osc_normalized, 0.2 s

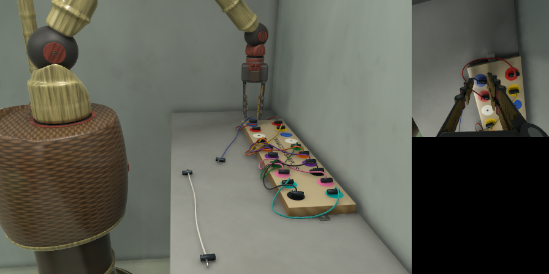R 681 34 71, 0 0 -100, 89 -45 0, 35. Base. Camera 56 -1056 475, 35 86 -37, 93 -37 0

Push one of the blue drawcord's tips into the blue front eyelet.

[0.007, -0.002, -0.003, -0.004, -0.001, 0.000, 0.79, 0.000, 0.000, 0.000]
